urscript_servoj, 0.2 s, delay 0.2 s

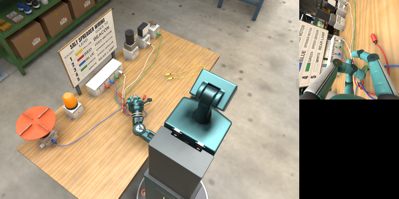R joints -96 3 107 -98 -51 -96, 222 472 87, 66 65 -36, -31 -20 -93, 25, tips 0 30 107, 14 8 152, -14 8 152. Torso joints 575. Base. Camera -439 -97 1320, 47 32 -83, 57 -82 0
servoj([-1.6757, 0.0438, 1.8679, -1.7177, -0.8889, -1.6839])
rq_move(212)
set_thumb([0.000, 0.030, 0.107])
set_index([0.014, 0.008, 0.152])
set_middle([-0.014, 0.008, 0.152])
set_torso([0.575])
set_base([0.000, 0.000, 0.0000])

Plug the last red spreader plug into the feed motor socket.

servoj([-1.7246, 0.1965, 1.8832, -1.4890, -1.3309, -2.0234])
set_base([0.000, 0.000, 0.0003])
